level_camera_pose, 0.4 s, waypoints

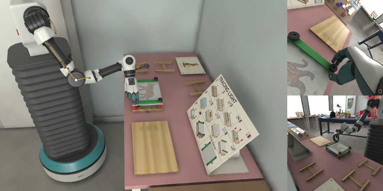R -48 828 999, -1 100 -1, 18 -1 -98, 29, tips 15 25 125, 24 69 125, 6 69 125, -10 40 66, -22 39 60. Base. Camera 906, 0 62 78, 100 -1 0
R488707500499600499518499402029t500500500i500500500m500500500r500500500l500500500 B500500500

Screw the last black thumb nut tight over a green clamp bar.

R488707500499600499568500427028i499500500m500499500r500500499
